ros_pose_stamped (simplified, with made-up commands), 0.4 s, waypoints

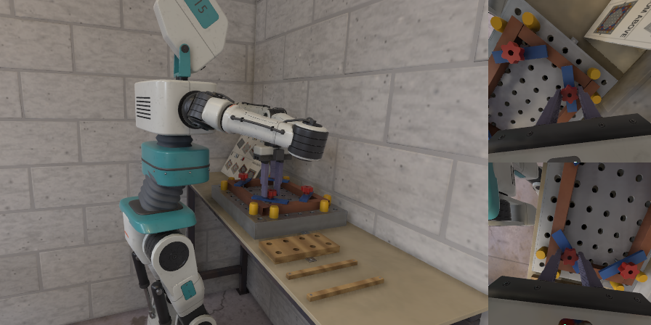R 301 -238 115, -1 0 -100, 100 -8 -1, 41. L 493 -19 115, 0 0 -100, 81 59 0, 41. Base. Camera -353 -1058 424, 54 82 -19, 84 -54 3
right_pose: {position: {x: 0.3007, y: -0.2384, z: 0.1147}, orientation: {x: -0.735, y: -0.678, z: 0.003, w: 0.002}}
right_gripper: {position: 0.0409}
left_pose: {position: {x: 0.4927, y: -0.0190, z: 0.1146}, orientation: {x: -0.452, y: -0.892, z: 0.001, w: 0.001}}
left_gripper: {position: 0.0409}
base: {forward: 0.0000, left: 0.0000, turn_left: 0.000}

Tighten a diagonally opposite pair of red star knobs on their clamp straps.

right_gripper: {position: 0.0519}
left_pose: {position: {x: 0.4923, y: -0.0182, z: 0.1147}, orientation: {x: -0.450, y: -0.893, z: 0.001, w: 0.001}}
left_gripper: {position: 0.0519}
